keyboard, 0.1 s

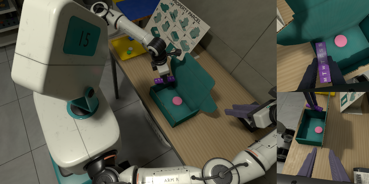R 416 636 322, -31 82 49, 87 4 49, 35. L 178 764 563, 29 95 7, 21 0 -98, 29. Base. Camera 891, 4 85 53, 100 -5 0

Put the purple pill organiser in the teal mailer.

L> d12 f1 s21 q2 x14
